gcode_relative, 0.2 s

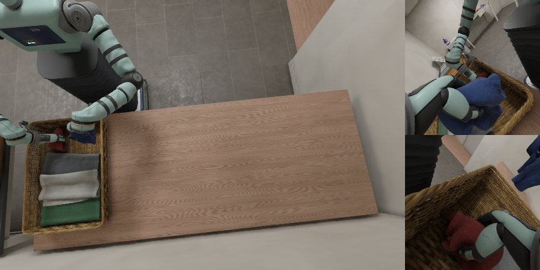R 473 -103 37, 0 -18 -98, 1 98 -18, 36, tips 12 15 104, 18 64 105, 3 64 105. L 477 133 221, 1 -1 -100, 3 100 0, 13, tips 13 -26 104, 18 -51 105, 4 -53 105. Base. Camera 742 667 1186, -20 0 -98, 8 100 -1

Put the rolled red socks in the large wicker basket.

T1 G91 G1 X0.6 Y4.6 Z-0.7 A0.4 B0.0 C-0.1 S47.6
T1 M100 (thumb) 0.9 -4.8 -1.1
T1 M100 (index) 0.0 3.4 0.0
T1 M100 (middle) 0.0 3.2 -0.3
T2 G91 G1 X0.0 Y0.0 Z0.0 A0.0 B0.0 C0.0 S0.4
